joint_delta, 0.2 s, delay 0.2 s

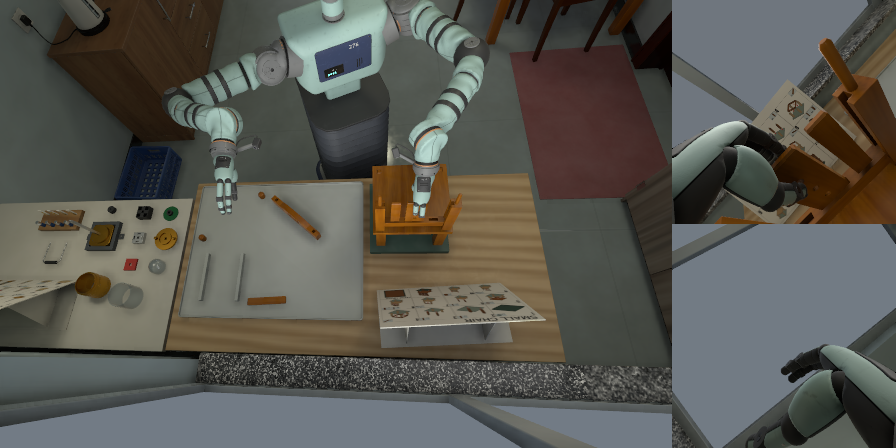R joints 29 93 0 118 59 -74 75, 521 -440 1274, 61 -28 -74, 74 -12 66, 72, tips 13 -3 104, 18 82 106, 4 81 105. L joints 101 36 -81 68 98 -67 56, 636 19 1114, 3 -1 -100, -93 37 -3, 21, tips 13 -22 105, 18 -56 105, 4 -56 105. Torso joints 292. Base. Camera 979 -224 2007, -39 1 -92, 32 94 -12

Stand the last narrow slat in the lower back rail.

R500500500500500500500501t500499500i500500500m500500500 L501501501501501498500502t500500500i499499500m500499500 B500500500
